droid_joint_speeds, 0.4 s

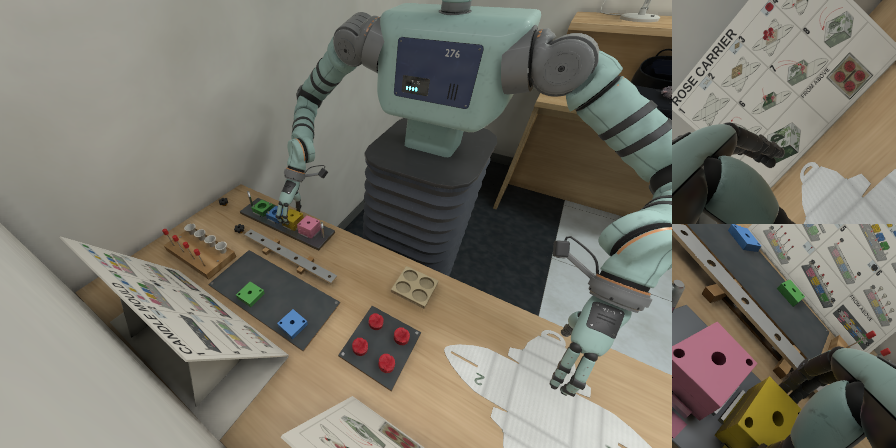R joints -15 49 -23 123 28 -64 61, 302 -298 846, 0 1 -100, 100 1 0, 47, tips 13 9 105, 17 68 105, 3 69 105. L joints 9 60 -8 108 68 -75 46, 449 400 982, 0 0 -100, -100 0 0, 81, tips 13 10 103, 18 -89 104, 3 -89 105. Torso joints 359. Base. Camera 813 236 1467, -60 -43 -67, -56 83 -3

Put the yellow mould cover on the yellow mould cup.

[0.00, 0.00, 0.00, 0.00, 0.00, 0.00, 0.00, 0.27, -0.002, -0.018, 0.000, 0.000, 0.020, 0.000, 0.000, 0.016, 0.000, 0.00, 0.00, 0.00, 0.00, 0.00, 0.00, 0.00, 0.00, 0.000, 0.000, 0.000, 0.000, 0.000, 0.000, 0.000, 0.000, 0.000, 0.000, 0.000, 0.000, 0.000]
